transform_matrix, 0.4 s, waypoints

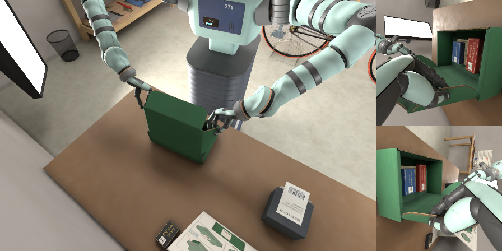R 520 -145 176, 58 19 -79, -35 94 -3, 0, tips 12 30 103, 18 39 104, 4 45 104. L 523 143 176, 58 -19 -79, 35 93 3, 0, tips 12 -32 103, 18 -41 104, 1 -44 104. Base. Camera 883 237 761, -49 -27 -83, -42 91 -5
right matrix: -0.735 -0.349 0.582 0.520 -0.291 0.937 0.194 -0.145 -0.613 -0.026 -0.789 0.176; gripper: 0.000; thumb: 0.012 0.030 0.103; index: 0.018 0.039 0.104; middle: 0.004 0.045 0.104
left matrix: -0.732 0.353 0.582 0.523 0.298 0.935 -0.192 0.143 -0.612 0.033 -0.790 0.176; gripper: 0.000; thumb: 0.012 -0.032 0.103; index: 0.018 -0.041 0.104; middle: 0.001 -0.044 0.104
base: 0.000 0.000 0.000

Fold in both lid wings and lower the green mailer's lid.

right matrix: -0.769 -0.063 0.637 0.511 -0.052 0.998 0.037 -0.121 -0.638 -0.005 -0.770 0.175; thumb: 0.017 0.060 0.088; index: 0.015 0.020 0.093; middle: 0.004 0.038 0.101
left matrix: -0.777 0.069 0.626 0.512 0.057 0.998 -0.040 0.119 -0.627 0.005 -0.779 0.174; thumb: 0.018 -0.060 0.089; index: 0.016 -0.025 0.095; middle: 0.004 -0.037 0.100
